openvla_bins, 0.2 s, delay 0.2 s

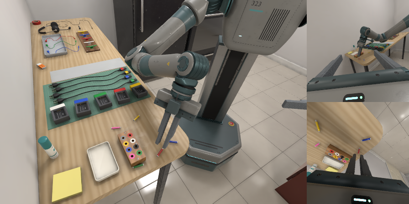R 30 132 533, -30 89 34, 85 41 -33, 16. L 382 49 415, -99 -8 11, 13 -62 78, 128. Camera 514, 6 -72 -69

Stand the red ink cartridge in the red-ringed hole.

128 128 128 128 128 128 31 128 128 128 128 128 128 255
